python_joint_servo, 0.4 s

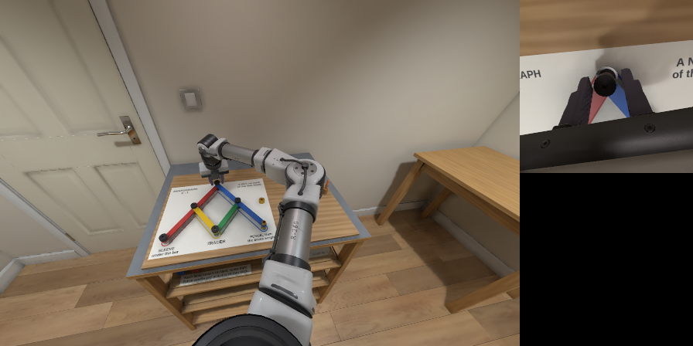R joints 35 98 -95 84 -92 75 43, 874 80 855, 26 3 -97, 13 -99 0, 36. Torso joints 570. Base. Camera 255 -14 1374, 77 -13 -62, -16 -99 0
arm.servo_j([0.605, 1.703, -1.663, 1.468, -1.610, 1.300, 0.753])
arm.gripper.move(0.036)
torso.move(0.570)
base.move(0.000, 0.000, 0.000)

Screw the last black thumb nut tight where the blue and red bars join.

arm.servo_j([0.456, 1.682, -1.654, 1.170, -1.436, 1.536, 0.056])
